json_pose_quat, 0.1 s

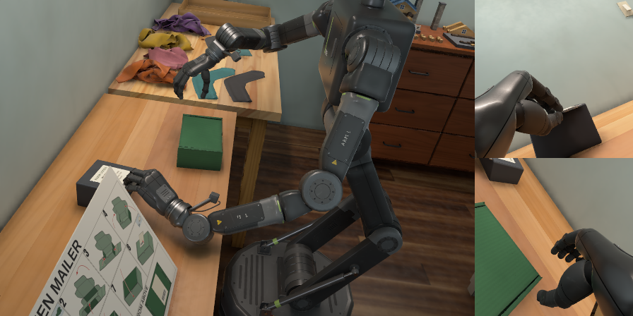R 460 -101 952, 6 3 -100, 88 47 7, 64, tips 14 7 124, 21 86 125, 4 87 125, -13 87 122, -28 88 110. L 544 310 879, 74 -55 -38, -41 7 -91, 0, tips 15 -41 124, 20 -52 126, 4 -56 125, -12 -57 121, -28 -50 109. Base. Camera 330 1249 1580, -3 -85 -53, -99 -5 13
{"right": {"position": [0.460, -0.101, 0.952], "rotation": [0.019, 0.516, 0.856, 0.029], "gripper": 0.064, "thumb": [0.014, 0.007, 0.124], "index": [0.021, 0.086, 0.125], "middle": [0.004, 0.087, 0.125], "ring": [-0.013, 0.087, 0.122], "little": [-0.028, 0.088, 0.110]}, "left": {"position": [0.544, 0.310, 0.879], "rotation": [0.203, -0.444, 0.703, -0.518], "gripper": 0.000, "thumb": [0.015, -0.041, 0.124], "index": [0.020, -0.052, 0.126], "middle": [0.004, -0.056, 0.125], "ring": [-0.012, -0.057, 0.121], "little": [-0.028, -0.050, 0.109]}, "base": [0.000, 0.000, 0.000]}

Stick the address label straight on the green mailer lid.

{"right": {"rotation": [0.018, 0.516, 0.856, 0.029], "thumb": [0.015, 0.008, 0.125], "middle": [0.004, 0.086, 0.125], "ring": [-0.013, 0.086, 0.122], "little": [-0.028, 0.089, 0.110]}, "left": {"position": [0.544, 0.310, 0.882], "rotation": [0.201, -0.445, 0.703, -0.517], "thumb": [0.016, -0.053, 0.120], "index": [0.020, -0.043, 0.122], "middle": [0.004, -0.052, 0.124], "ring": [-0.012, -0.055, 0.121], "little": [-0.027, -0.051, 0.109]}}
